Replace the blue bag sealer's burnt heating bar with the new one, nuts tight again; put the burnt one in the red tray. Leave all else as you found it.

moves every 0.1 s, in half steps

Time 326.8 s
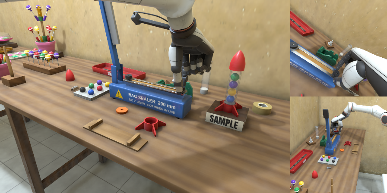C525 R530560397500600500555500583014t513540677i530589678m510563599r486558589l469558580e416496337

Rt489509500i511491500
Rt499511499i502490498
Rt508514498i495487496
Rt512515498i492484495
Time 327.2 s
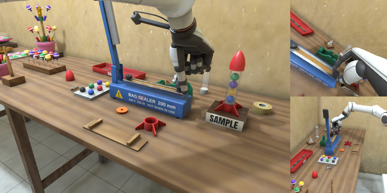C525 R530560397500600500555500583000t505551677i538578677m510563599r486558589l469558580e416496337

Rt513509499i494489497
Rt514508499
Rt515509498i494490495
Rt515510498i494489495
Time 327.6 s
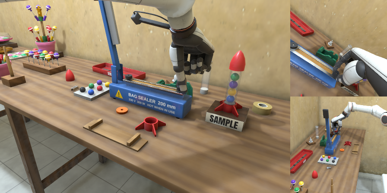C525 R530560397500600500555499583001t508549677i536580679m510563599r486558589l469558580e416496337

Rt515511497i493489495
Rt515513496i493488495
Rt515514495i493487494
Rt514516495i495486494
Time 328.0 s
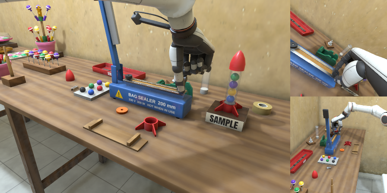C525 R530560397500600500555500583008t515544677i527584679m510563599r486558589l469558580e416496337

Ri498485495
Rt503499500i498501500
Rt501496499i499504500
Rt500495500i500505500
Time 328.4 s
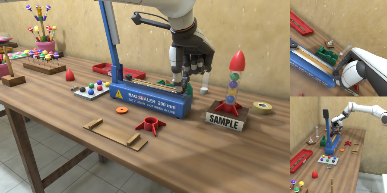C525 R530560397500600500555500583012t520542677i522587678m510563599r486558589l469558580e416496337

Rt496498500i505503500
Rt488502500i511499500
Rt484507500i516494500
Rt485509500i513492500
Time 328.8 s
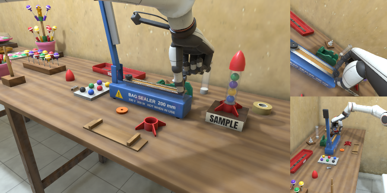C525 R530560397500600500555500583012t510542677i534587678m510563599r486558589l469558580e416496337

Rt495510499i506491499
Rt505513499i497488497
Rt512515498i493484495
Rt514510500i493488497
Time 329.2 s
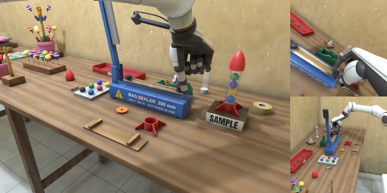C525 R530560397500600500555500583000t505551677i538578678m510563599r486558589l469558580e416496337

Rt513509499
Rt513509498i493490496
Rt514510497
Rt514511496i493489494
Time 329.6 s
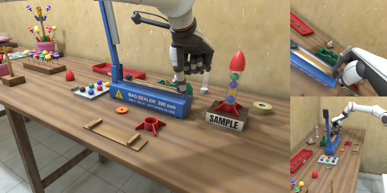C525 R530560397500600500555500583003t508548677i534580679m510563599r486558589l469558580e416496337

Rt515513496i493488494
Rt515514496i493487494
Rt514515496i495486495
Rt512517495i497485495
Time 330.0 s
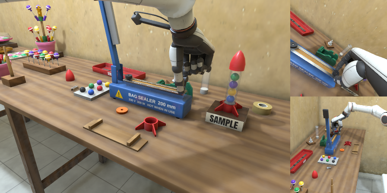C525 R530560397500600500555500583008t517544677i525584678m510563599r486558589l469558580e416496337

Rt506517495
Rt503510497i500491497
Rt501499499i500501499
Rt502495500i500505500
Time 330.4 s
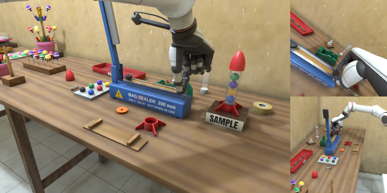C525 R530560397500600500555500583010t519543677i522585678m510563599r486558589l469558580e416496337

hold
hold
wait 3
Rt500502500i499502500m499500503r500500503l500499502
Ri499503500l500500502
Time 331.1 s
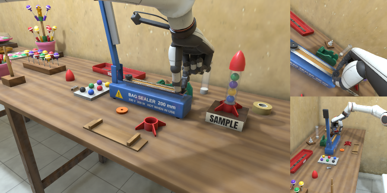C525 R530560397500600500555500583016t521539677i522590678m510563599r486558589l469558580e416496337

Rt500504500i500498500m499499506r500499505l501498505
Rt500507500i501494500
Rt500503500l501498502
Rt500502499i500494500
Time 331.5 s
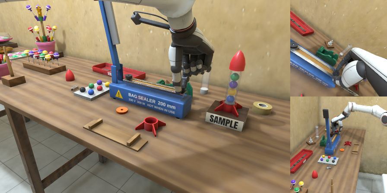C525 R530560397500600500555500583011t521542678i523587679m509562605r486557594l470556585e416496337

Rt500506498i500497499
Rt501512497i501492497m500500498r500500497l500500498
Rt501518496i502487496m500500495r500500496l501500496
Rt501519495i502485495r500500496l501501496
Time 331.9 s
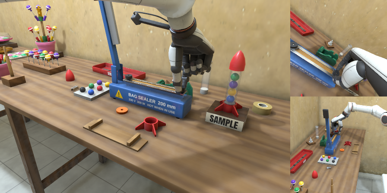C525 R530560397500600500555500583010t521543677i522586678m509563602r486557591l470555582e416496337

Rm500500495r500500496l501501496
Rm500500496r500500496l501501496
Rt502518495m500500496r500500496
Rm500500496r499501496l500501497
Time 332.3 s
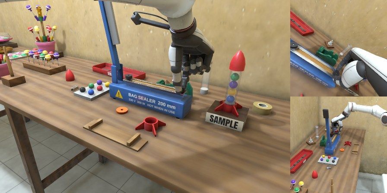C525 R530560397500600500555500583009t521543677i522585678m509563597r487557586l470557577e416496337

Rm500500496r499501496l500501497
Rm500500496r499501496l500501497
Rm500500496r500501496l500501497
Rm500500496
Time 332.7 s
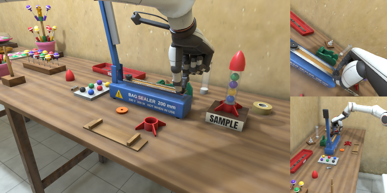C525 R530560397500600500555500583010t521543677i522585678m509563592r486558581l469558574e416496337

hold
Rm500501497r499502499l500501499
hold
hold
Rr500502499
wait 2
Rt501512497i502488497m500500501r500499501l500500501
Rt500499500i500502500m500500503r500499503l500499502
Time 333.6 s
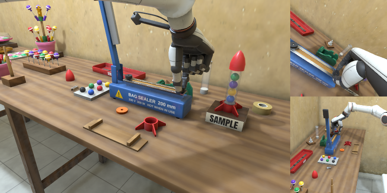C525 R530560397500600500555500583010t521543677i522585678m509564589r486561580l469559572e416496337

Rt499495500i501505500m500499504r500499504l501499503
Rt494497500i506503500m500499504l501499503
Rt487501500i512499500m500500503r500499503l501500503
Rt483507500i515494500m500500503
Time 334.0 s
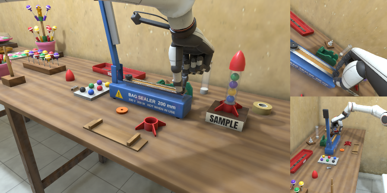C525 R530560397500600500555500583015t515540677i529589678m509563594r486560584l469558576e416496337

Rt486509500i513492500r500499502
Rt496510500i505491499m500500502r500500502l500499501
Rt506513499i497487497
Rt512515498i492484495m500500502l501500501
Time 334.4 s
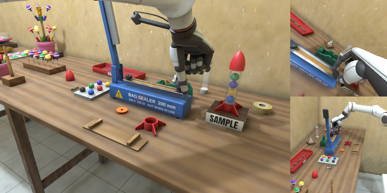C525 R530560397500600500555500583000t504550677i539578678m509563596r486559586l469558578e416496337

Rt514509499i493488496r500500501l501500501
hold
Rt514508499i494490496l500500501
Rt515509498i493490495r500500501
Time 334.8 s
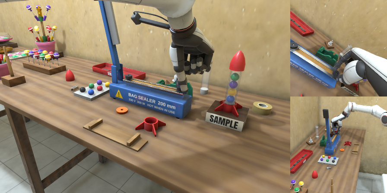C525 R530560397500600500555499584000t505551677i536578678m509563598r486559587l469558579e416496337

Rt517509498i493490495
Rt517511497i493489495m500500501
Rt515513496i493487495
Rt514514495
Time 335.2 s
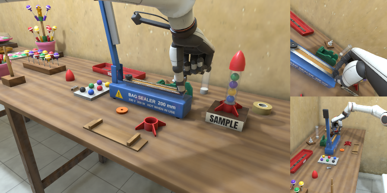C525 R530560397500600500555500583007t514545678i528584679m509563598r486559588l469558579e416496337

Rt512516495i496485495
Rt505499500i497501500
Rt502497500i499504500
Rt500496500i500505500
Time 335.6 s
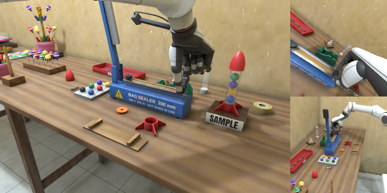C525 R530560397500600500555500583012t521542678i522586679m509563599r486559588l469558579e416496337

Rt497497499i504503499
Rt490500500i509500500
Rt484505500i515495500
Rt484509500i515492500
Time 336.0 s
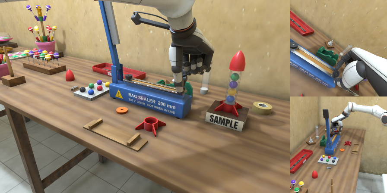C525 R530560397500600500555500583014t511540677i532588678m509563599r486559588l469558579e416496337

Rt491510499i508491499
Rt502512499i499489498
Rt510514499i493486496
Rt512514498i492485495
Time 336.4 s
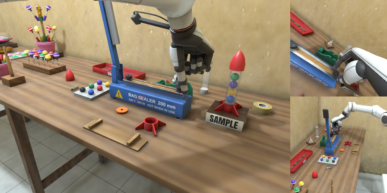C525 R530560397500600500555500583000t504551677i539578678m509563599r486559588l469558579e416496337

Rt514508499i494489496
Rt514508499i494489496
Rt515508499i494489496
Rt516509498i493489495
